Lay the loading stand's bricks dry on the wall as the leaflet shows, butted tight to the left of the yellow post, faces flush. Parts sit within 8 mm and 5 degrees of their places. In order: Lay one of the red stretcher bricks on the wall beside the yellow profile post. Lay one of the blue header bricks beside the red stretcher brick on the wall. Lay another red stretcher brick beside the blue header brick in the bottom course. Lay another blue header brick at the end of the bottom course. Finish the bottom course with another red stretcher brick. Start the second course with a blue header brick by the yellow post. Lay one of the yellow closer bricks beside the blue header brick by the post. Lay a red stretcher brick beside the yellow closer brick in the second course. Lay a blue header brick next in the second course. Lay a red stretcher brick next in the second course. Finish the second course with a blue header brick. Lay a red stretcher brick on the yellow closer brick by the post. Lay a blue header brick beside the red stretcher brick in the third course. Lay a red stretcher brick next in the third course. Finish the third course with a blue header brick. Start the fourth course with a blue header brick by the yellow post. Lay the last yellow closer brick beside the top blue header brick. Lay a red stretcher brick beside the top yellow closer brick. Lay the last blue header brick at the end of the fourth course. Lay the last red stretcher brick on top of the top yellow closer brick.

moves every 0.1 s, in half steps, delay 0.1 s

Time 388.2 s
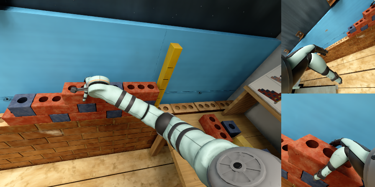C544 R451618366458590510483482597081t512482600i518596600m503597601e543600316 L380532199500600500559500419081t513510603i518411604m503410605e418528124 E463532

R536452496t502498499e527488511
R562458491500504500500e546498504
R585468488500508500500t501499500
R599480485498510500500
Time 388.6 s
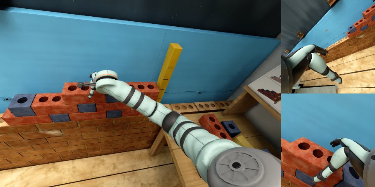C544 R461609366458590511485481597081t513480598i518599598m503600599e549599318 L380532199500600500559500419081t513510603i518411604m503410605e418528124 E463532

R605488485498514500500
R607492483498516500500
R609492482500518500500
R609492484500520500500e578500468
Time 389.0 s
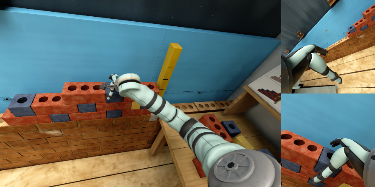C544 R484607363459590515496482598081t513479598i518599598m503600599e567601314 L380532199500600500559500419081t513510603i518411604m503410605e418528124 E463532

R607494485498522500500e576494466
R607498485498522498500
R609500484498522498500
R609502486498524500500
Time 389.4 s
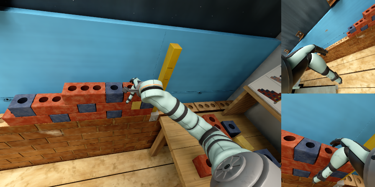C544 R511606361462590521513483598081t513479598i518599598m503600599e589601304 L380532200500600500559500419081t513510603i518411604m503410605e417528124 E463532

R610506488498526500500
R608510489498526498500
R608514489500528498500
R607516487500528498500e551492435
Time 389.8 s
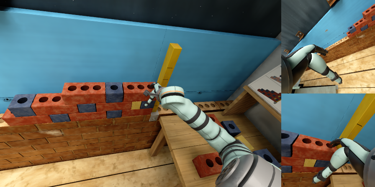C544 R531608360466590526529484594081t513479598i518599598m503600599e599600294 L380532200500600500559500419081t513510603i518411604m503410605e417528124 E463532

R607518485498528500500
R607518483498528500500
R607518481500530498500
R607520477500530498500
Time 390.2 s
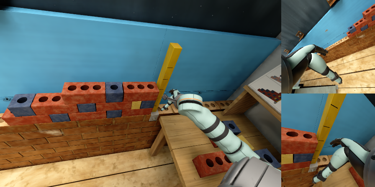C544 R555612358471590532548485586081t513479598i518599598m503600599e610598279 L380531200500600500559500419081t513510603i518411604m503410605e417528124 E463532

R605520473498530500500e522490429
R603518469498530500500e520488429
R602516465500528498500
R602514459500528498500
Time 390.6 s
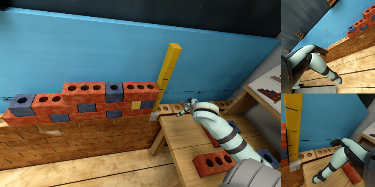C544 R577616353479591536565486574081t513479598i518599598m503600599e616596263 L380532200500600500559500419081t513510603i518411604m503410605e417528124 E463532

R600512455498528500500
R596510451498528500500e505484432
R596508449500528498500e501482436
R595508447500528498500e499482436
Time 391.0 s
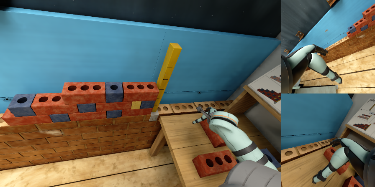C544 R600619344486591539579486559081t513479598i518599598m503600599e618593247 L380532200500600500559500419081t513510603i518411604m503410605e417528124 E463532

R593508447498526500500
R591508445498524500500
R591506445500524500500
R591506445500524498500e494478454
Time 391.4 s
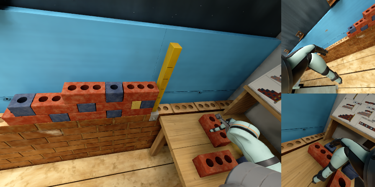C544 R621621333494591540589487543081t513479598i518599598m503600599e618589234 L380531200500600500559500419081t513510603i518411604m503410605e417528124 E463532

R591506445498522498500
R591506445498520500500
R591506445500520500500
R591506445500518500500
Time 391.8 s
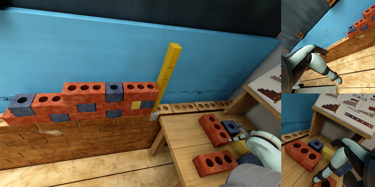C544 R642623323500592540595487528081t513479598i518599598m503600599e617584224 L380532200500600500559500419081t513510603i518411604m503410605e417528125 E463532

R591506443500516500500e501472478
R591502445500514498500
R590502449500512498500
R578506456500508500500
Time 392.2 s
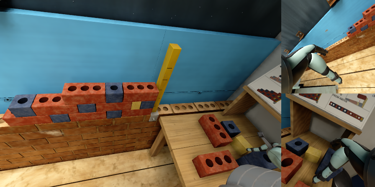C544 R663625312505592540598487517081t513479598i518599598m503600599e617579220 L380532200500600500559500419081t513510603i518411604m503410605e417529125 E463532

R562506465
R541508476
R521510487
R510506494
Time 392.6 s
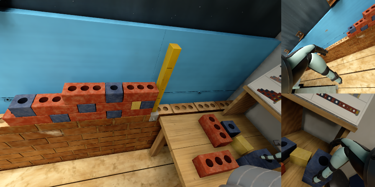C544 R675627306506592540598488515081t513479598i518599598m503600599e618575219 L380532200500600500559500419081t513510603i518411604m503410605e417529125 E463532

hold
hold
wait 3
R498498500
R498500500
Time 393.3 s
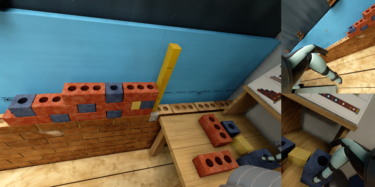C544 R676628305506592540598487515081t513479598i518599598m503600599e618576219 L380532200500600500559500419081t513510603i518411604m503410605e417529125 E463532

hold
R500498500
hold
R500498500
R500506500
R500514500498500500500
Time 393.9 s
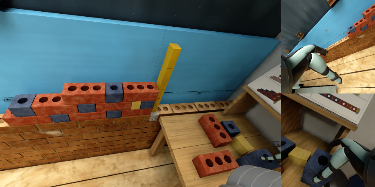C544 R676628305506592540598487515081t513479598i518599598m503600599e618576219 L380532200500600500559500419081t513510603i518411604m503410605e417529125 E463532

R500528500
R498540500
R498542500
R500534498
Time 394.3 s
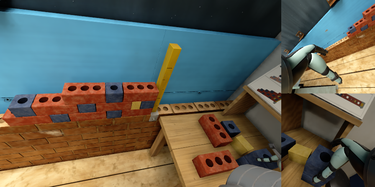C544 R675634306506592539598488515081t513479598i518599598m503600599e617580220 L380532200500600500559500419081t513510603i518411604m503410605e417529125 E463532

R500524498
R500514500
hold
hold
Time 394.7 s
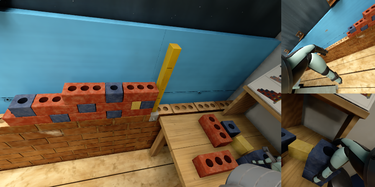C544 R675641306506592539598487515081t513479598i518599598m503600599e616584222 L380532200500600500559500419081t513510603i518411604m503410605e417529125 E463532

Rt500503501i500498501m500497502
Rt500505503i500496503m500495504
Rm500495503
Ri500502499m500494503
Rm500494503
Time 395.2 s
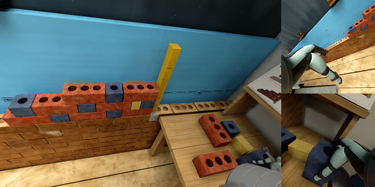C544 R675641306506592539598487515081t512483600i518598599m503596602e616584222 L380532200500600500559500419081t513510603i518411604m503410605e417529125 E463532

Rt500506503i500501499m500495503
Rt500508504m500500499
Rt500507503m500500499
Rt500506502
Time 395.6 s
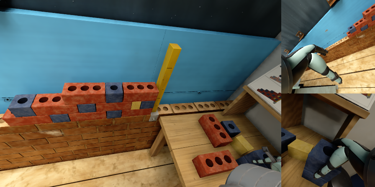C544 R675641305506592539598487515081t512488603i518599598m503593604e616584222 L380532200500600500559500419081t513510603i518411604m503410605e417529125 E463532

Rt501514504i499491504m500492502
Rt501529504i499482506m500486503
Rt502541501i499475506m500480502
R502500500500500500500
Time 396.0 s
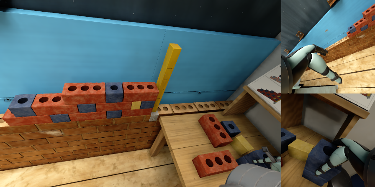C544 R675640306506592539598487515081t512494605i518596600m503593604e616584222 L380532200500600500559500419081t513510603i518411604m503410605e417529125 E463532

R502502500m500480502
hold
Rt500534500
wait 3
R502502500
hold
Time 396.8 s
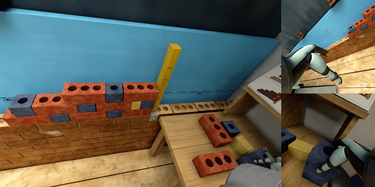C544 R675640306507592539598486515081t513498605i518594600m503592604e615585222 L380532200500600500559500419081t513510603i518411604m503410605e417529125 E463532

hold
Rt500534499m501479502
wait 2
R502492500
R498482502
R480464509500498504500
R459450516500498502500e503478486
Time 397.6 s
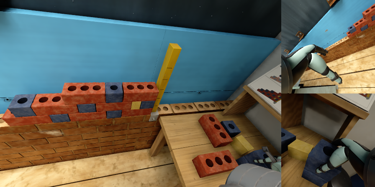C544 R675640305506592539598487515081t512497605i518593600m503592604e615584221 L380532200500600500559500419081t513510603i518411604m503410605e416528124 E463532

R429454530500496500500e495494486
R404460541500492500500e490512495
R384474552500488500500e486528505
R377486560500484500500e485540517
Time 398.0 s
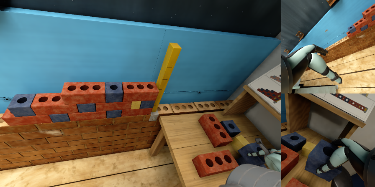C544 R660632311504592539598488518081t511497605i517593600m503591604e614583219 L380532200500600500559500419081t513510603i518411604m503410605e416528125 E463532

R373496564502482500500e487544529
R373496567502482500500e490544539
R373498565500480500500e488548549
R371498565500478502500e487550555
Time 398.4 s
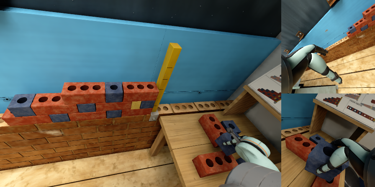C544 R632632323500592539595487529081t511497605i517593601m503591604e611594224 L380531200500600500559500419081t513510603i518411604m503410605e416528124 E463532

R371496561500476502500e483550557
R371494557500474500500i500481504e479548561
R370492551500474500500e475546563
R368488547502474502500e469544568
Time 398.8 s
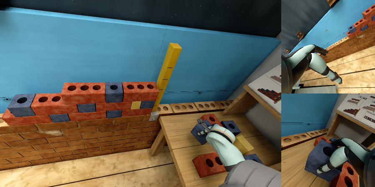C544 R603633336493592538588487546081t511497605i518593601m503591604e606605236 L380531200500600500559500419081t513510603i518411604m503410605e417528124 E463532

R366484543502474502500e465542568
R366480537500472502500e458540570
R365476529500472500500e452538571
R363472523500472500500e443536569
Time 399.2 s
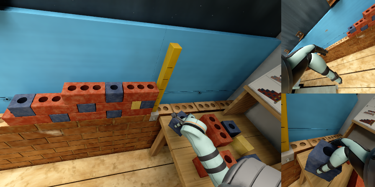C544 R572632344486592536577488562081t511497605i518593601m503591604e597615251 L380531200500600500559500419081t513510603i518411604m503410605e417528124 E463532

R363468519500472502500e435532567
R364462513500470502500t503534500i499482504m500479502e429528566
R366458505500470502500e421524562
R366456499500472502500e415520558
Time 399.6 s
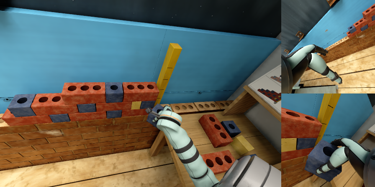C544 R542626347479592532562487577081t511497605i518593601m503591604e582622265 L380532200500600500559500419081t513510603i518411604m503410605e417528124 E463532

R367450493500472502500e407514555
R367446489500470502500e400508549
R369446487500470500500e398500545
R369444483500472500500e409488555
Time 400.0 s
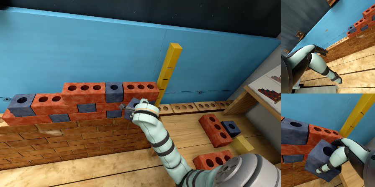C544 R512617345472592527544488589081t513497605i517593601m502591605e561625276 L380532199500600500559500419081t513510603i518411604m503410605e417528124 E463532

R371442483500474502500e411478555
R373440484500474502500t500535500m502479501e402474543
R373442488500474502500e402468537
R369446493500474502500e406458539
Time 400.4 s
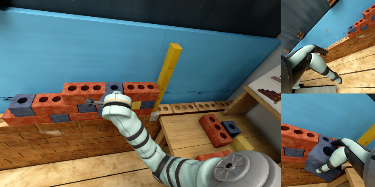C544 R482606340467592521525487596081t513497605i517593601m502591605e540621286 L380532199500600500559500419081t513510603i518411604m503410605e418528124 E463532

R368448499500474502500e416448544
R368452507500476502500e435434567
R367458517500478502500e459410598
R371466529500480504500e465396594
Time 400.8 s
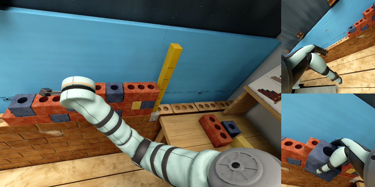C544 R452597339465592514507487599081t512496605i517593601m503591605e521609296 L380532199500600500559500419081t513510603i518411604m503410605e418528124 E463532

R382476540498482504500t502538499i500480504m501485501e457400564
R392486548498484504500e452410540
R414502550500486504500e461428524
R441518551502488504500e473446513
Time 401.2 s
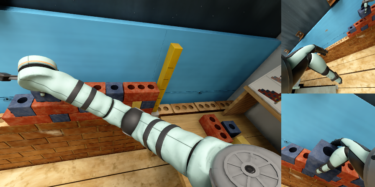C544 R424594345464593508493489599081t512497605i518593601m503591605e509587310 L381532199500600500559500419081t513510603i518411604m503410605e418528123 E463532

R468540550502490504500e488470507
R490558545500492504500e500492504
R506566532e506508500
R513562519500498504500e508516498
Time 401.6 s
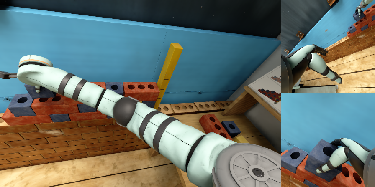C544 R413604355463593506485488598081t512497605i518593600m503591604e505579311 L381532199500600500559500419081t513510603i518411604m503410605e418528123 E463532

R512544509e508514496
R510524503e504508498
R510506499
hold
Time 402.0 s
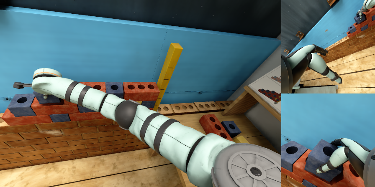C544 R414615358462592505484488598081t512497605i518593600m503592604e507583311 L381532199500600500559500419081t513510603i518411604m503410605e418528123 E463532

hold
R504492498
R506492498
R514496499504502506500
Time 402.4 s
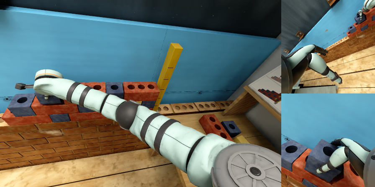C544 R415616358462592505484488598081t512497605i518593600m503592604e507583311 L381532199500600500559500419081t513510603i518411604m503410605e418528123 E463532

R520502499506504508500
R518504499
R512500499
R508498498500500502500
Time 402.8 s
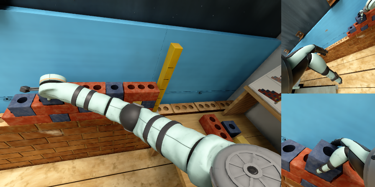C544 R417618359459591508487485598081t512497605i518593600m503592604e511587311 L381532199500600500559500419081t513510603i518411604m503410605e418528123 E463532

R504502498t502528501i499485504m500488501
Rt501509502i500495502m500496501
Rt500499500i500501500m500501500
Ri500501499
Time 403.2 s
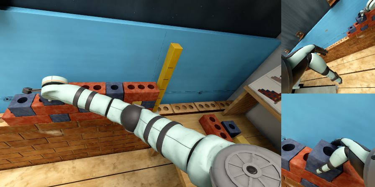C544 R417619359458590508487485598081t512496605i517594600m503592604e511587311 L381532199500600500559500419081t513510603i518411604m503410605e418528124 E463532

Rt499500500i500501499m500501499
Rt499500500i500501499m500502499
Ri500501499m500502498
Rt500501500i500501499
hold
Rm500499501
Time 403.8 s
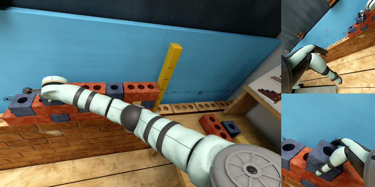C544 R417619359458590508487485598081t512493604i518597598m503596602e511587312 L381532199500600500559500419081t513510603i518411604m503410605e418528124 E463532

Ri500499501
Ri500497502
Ri500496502
Rt500502500i500496502
Rt500503500i500496502
Rt500504501i500496502
Rt500504501i500496502
R502490498t500491498i500505497m500505496
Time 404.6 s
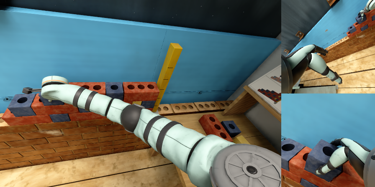C544 R417619359458590508487485598081t512495604i518595600m503595603e511587311 L380532199500600500559500419081t513510603i518411604m503410605e418528124 E463532

R504482498t501484494i500508495m501505496
R508466496t501482492i500509494
R514450491t500491495i500505497
R529448483t500497498i500500501
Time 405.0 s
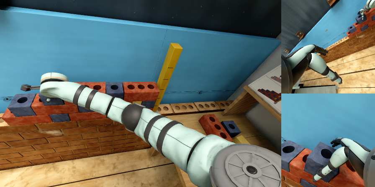C544 R418614358458590508487485598081t513480599i518603595m503599599e512587312 L381532199500600500559500419081t513510603i518411604m503410605e418528124 E463532

R551458475500502500500i500497503e539520510
R573472474498506498500i500496503e552532507
R593484473498510496500e560542499
R603492477498512494500t500501500i500498501e564546493
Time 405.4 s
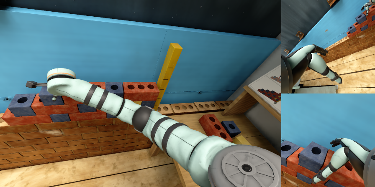C544 R434606353459591510491485598081t513479598i518600598m504600599e524595314 L381532199500600500559500419081t513510603i518411604m503410605e418528124 E463532

R607494483496514494500e564542489
R607496487496516494500e561538485
R608498491496516494500
R610498492496516492500
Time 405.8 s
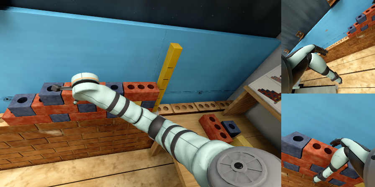C544 R454606351463592512500487599081t513480598i518599598m504600599e535602313 L380532199500600500559500419081t513510603i518411604m503410605e418528124 E463532

R610498492496518492500
R608500495496520492500e547528474
R608500497496520492500e545526474
R608500497496520492500e541526470
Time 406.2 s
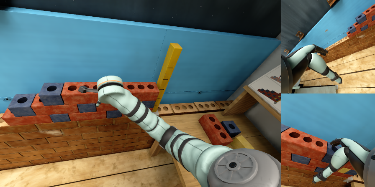C544 R478606351469594514512490599081t513480598i518599598m504600599e547609307 L380532199500600500559500419081t513510603i518411604m503410605e418528124 E463532

R608500497496522492500e534524466
R610500496495522490500e530522464
R610500496495522490500e528520465
R608500499496524492500e526518467
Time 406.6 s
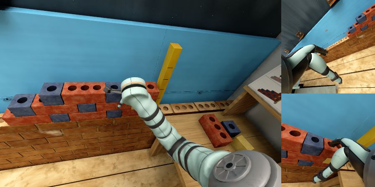C544 R502606352476596516527491596081t513480598i518599598m504600599e557615300 L380532199500600500559500419081t513510603i518411604m503410605e418528124 E463532

R608500499496524492500e524516467
R610502498495524490500e524514469
R608502499495524490500e527510473
R608502499495522490500e529506475
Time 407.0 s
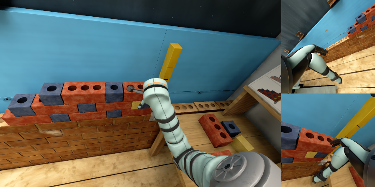C544 R526606353484597517543492590081t513480598i518599598m504600599e564618293 L380532200500600500559500419081t513510603i518411604m503410605e417528124 E463532

R610502498496522492500e533502478
R610502498496524492500e541498480
R608502499496524492500e547494482
R608504497496522492500e555488481
